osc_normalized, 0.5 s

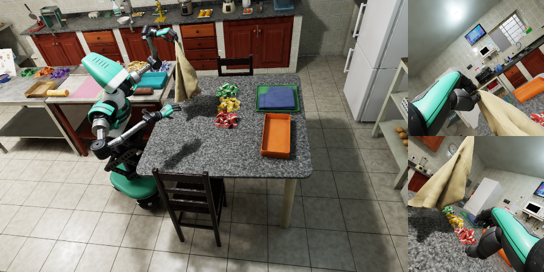R 532 -96 1026, 37 51 -77, 56 54 63, 60, tips 15 9 124, 21 84 125, 4 84 125, -12 85 122, -27 87 109. L 536 251 1372, 67 -7 -74, -74 8 -67, 0, tips 17 -49 121, 18 -62 126, 4 -55 124, -12 -53 122, -28 -54 109. Base. Camera 1044 -1476 2109, -18 72 -68, 98 12 -13

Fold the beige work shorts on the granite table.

[0.000, 0.000, 0.000, 0.000, 0.000, 0.000, -0.26, 0.000, 0.000, 0.000, 0.000, 0.000, 0.000, 0.000, 0.000, 0.000, 0.000, 0.000, 0.000, 0.000, 0.000, 0.000, 0.002, -0.010, 0.168, -0.011, -0.061, 0.013, 1.00, 0.000, 0.000, 0.000, 0.000, 0.000, 0.000, 0.000, 0.000, 0.000, 0.000, 0.000, 0.000, 0.000, 0.000, 0.000, 0.000, 0.000, 0.000]
